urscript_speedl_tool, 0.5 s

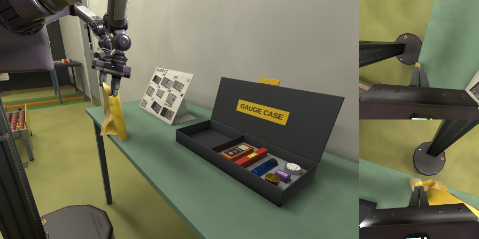R -280 192 824, -20 97 -15, -86 -10 50, 2. L -412 197 1038, -19 97 -14, 68 23 70, 1. Base. Camera 1229, 0 36 93, 100 -1 0

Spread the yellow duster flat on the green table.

speedl(in_tool([-0.163, -0.075, 0.106, 0.14, -0.34, 0.00]), a=5) # right
rq_move(255) # right
speedl(in_tool([-0.034, 0.194, 0.118, -0.39, -0.08, 0.01]), a=5) # left
rq_move(255) # left
set_base([0.000, 0.000, 0.000])
